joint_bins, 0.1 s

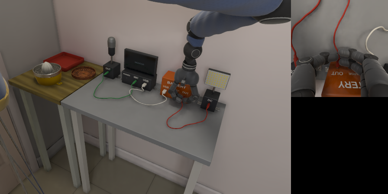R joints 84 30 -112 81 -64 -2 35, 839 -205 837, 1 1 -100, -29 96 1, 0, tips 0 -14 159, 15 6 160, -15 9 160. Torso joints 843. Base. Camera 79 -598 1415, 64 52 -57, 67 -74 8

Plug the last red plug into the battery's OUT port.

128 127 128 127 128 129 127 0 128 128 128 128 128 128 128 128 128 128 128 128 128
